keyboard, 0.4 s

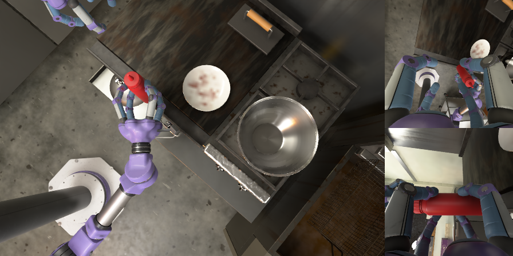R -183 855 238, -5 5 100, -62 78 -7, 72, tips 0 -48 177, 45 -2 177, -4 43 176, -43 3 177. L -273 678 406, 24 97 -3, 88 -21 42, 81, tips 0 50 179, 51 0 179, 0 -51 179, -51 0 179. Camera 1888, -1 99 13, 100 1 0

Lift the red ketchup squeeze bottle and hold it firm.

R> a32 r8 w84 k1 q9 l2 x15 index 0 1 0 middle 2 0 0 L> a4 w2 i3 e14 j1
